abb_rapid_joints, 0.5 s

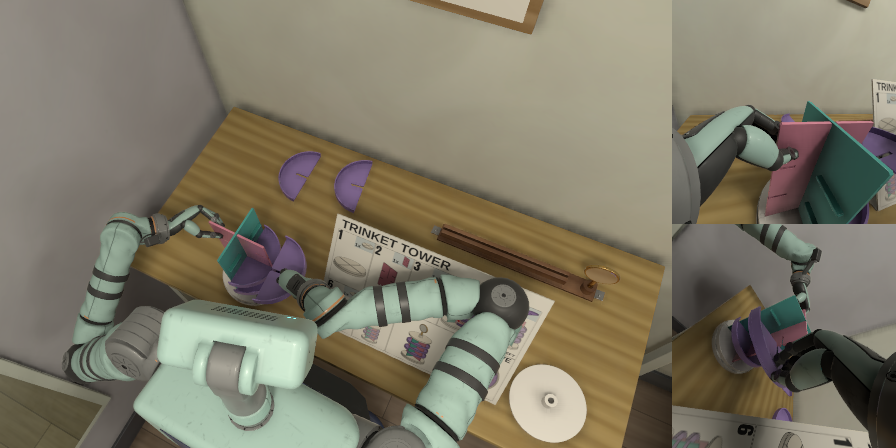R joints 95 32 -77 137 60 -76 72, 300 102 199, 34 15 -93, 13 97 20, 0, tips 13 35 104, 23 42 104, 5 45 105. L joints -16 38 39 134 118 -80 51, 330 321 192, 13 -81 -57, -99 -11 -8, 0, tips 14 -32 104, 21 -43 106, 5 -43 106. Torso joints 232. Base. Camera 30 -207 1222, 37 26 -89, 47 -88 -6
T_ROB_R: MoveAbsJ [95.3,32.4,-77.3,136.8,60.1,-75.8,72.2], vmax, fine, tool0;
T_ROB_R: g_MoveTo 0.0;
T_ROB_R: Set_thumb [13.2,34.7,103.6];
T_ROB_R: Set_index [23.0,42.5,104.2];
T_ROB_R: Set_middle [5.2,45.4,105.2];
T_ROB_L: MoveAbsJ [-16.2,37.6,39.4,133.7,117.8,-80.3,51.3], vmax, fine, tool0;
T_ROB_L: g_MoveTo 0.0;
T_ROB_L: Set_thumb [13.7,-32.0,103.6];
T_ROB_L: Set_index [21.3,-43.0,105.5];
T_ROB_L: Set_middle [5.4,-43.1,105.6];
Set_torso [232.3];
Set_base [0.0,0.0,0.0];

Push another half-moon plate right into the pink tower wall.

T_ROB_R: MoveAbsJ [93.9,31.8,-78.1,136.1,58.3,-75.4,71.6], vmax, fine, tool0;
T_ROB_R: Set_thumb [17.4,62.1,88.1];
T_ROB_R: Set_index [16.9,31.2,98.5];
T_ROB_R: Set_middle [4.1,31.8,97.3];
T_ROB_L: MoveAbsJ [-16.3,37.3,39.1,133.5,117.5,-80.5,50.9], vmax, fine, tool0;
T_ROB_L: g_MoveTo 0.5;
T_ROB_L: Set_thumb [15.4,-58.1,89.8];
T_ROB_L: Set_index [15.2,-27.6,97.7];
T_ROB_L: Set_middle [3.5,-27.7,96.4];
